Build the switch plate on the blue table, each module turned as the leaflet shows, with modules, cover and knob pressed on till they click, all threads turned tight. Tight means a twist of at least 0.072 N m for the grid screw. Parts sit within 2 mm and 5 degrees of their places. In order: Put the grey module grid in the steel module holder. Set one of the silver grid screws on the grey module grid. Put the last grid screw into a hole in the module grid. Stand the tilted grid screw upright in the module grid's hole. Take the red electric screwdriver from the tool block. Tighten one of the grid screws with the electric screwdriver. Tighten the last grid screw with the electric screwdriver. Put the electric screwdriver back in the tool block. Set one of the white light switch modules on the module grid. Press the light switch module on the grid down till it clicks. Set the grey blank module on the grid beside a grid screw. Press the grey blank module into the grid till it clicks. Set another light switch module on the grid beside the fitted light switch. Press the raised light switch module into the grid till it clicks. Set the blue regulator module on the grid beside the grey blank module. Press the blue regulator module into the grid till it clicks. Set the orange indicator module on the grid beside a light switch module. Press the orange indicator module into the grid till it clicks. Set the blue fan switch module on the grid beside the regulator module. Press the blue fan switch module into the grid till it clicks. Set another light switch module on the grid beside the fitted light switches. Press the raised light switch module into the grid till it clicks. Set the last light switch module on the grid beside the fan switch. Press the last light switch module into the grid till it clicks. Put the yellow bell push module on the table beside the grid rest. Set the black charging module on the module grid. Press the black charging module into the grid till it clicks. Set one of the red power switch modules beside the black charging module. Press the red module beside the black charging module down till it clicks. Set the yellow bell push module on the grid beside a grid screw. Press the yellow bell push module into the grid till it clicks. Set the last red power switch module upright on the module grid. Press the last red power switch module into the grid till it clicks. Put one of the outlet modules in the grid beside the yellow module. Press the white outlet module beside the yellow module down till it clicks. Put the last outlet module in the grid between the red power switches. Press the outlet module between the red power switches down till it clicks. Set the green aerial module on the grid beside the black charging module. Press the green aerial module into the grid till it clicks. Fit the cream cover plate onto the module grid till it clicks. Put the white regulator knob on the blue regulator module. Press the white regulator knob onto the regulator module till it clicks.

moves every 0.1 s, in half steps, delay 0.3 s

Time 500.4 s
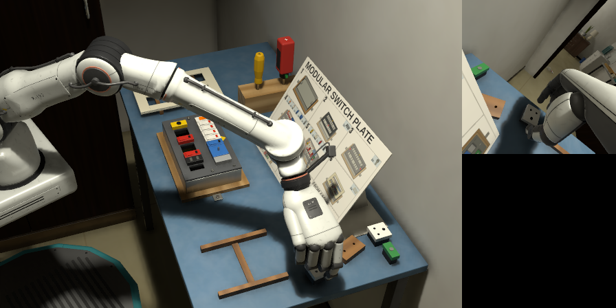C542 R550777465502600496542496410035t521528677i521606678m509561605r486557594l470555584e436677516

R499506502i500496500
Rt500504500i500496500
Rt500504500i500496500
Rt500504500i499496500
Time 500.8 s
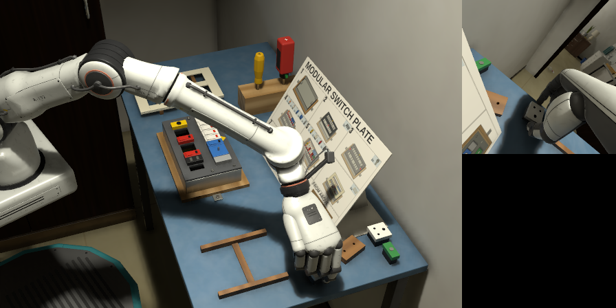C542 R550781465501600496543496410027t521533677i522602678m509561605r486557594l470555584e436678516

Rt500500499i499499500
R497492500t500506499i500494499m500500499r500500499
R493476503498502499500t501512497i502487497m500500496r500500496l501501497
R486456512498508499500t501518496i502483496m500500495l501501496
